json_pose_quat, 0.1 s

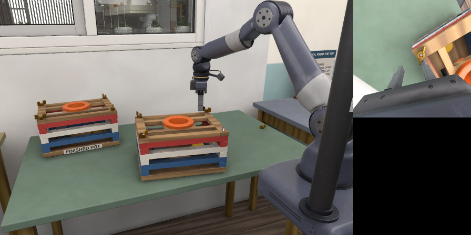R 572 181 187, -1 0 -100, -91 42 0, 46. Base. Camera -453 674 549, 88 -33 -34, -35 -94 0
{"arm": {"position": [0.572, 0.181, 0.187], "rotation": [0.004, 0.540, -0.842, 0.000], "gripper": 0.046}, "base": [0.000, 0.000, 0.000]}

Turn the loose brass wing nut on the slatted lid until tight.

{"arm": {"position": [0.583, 0.162, 0.187], "rotation": [-0.001, 0.583, -0.812, -0.001]}}
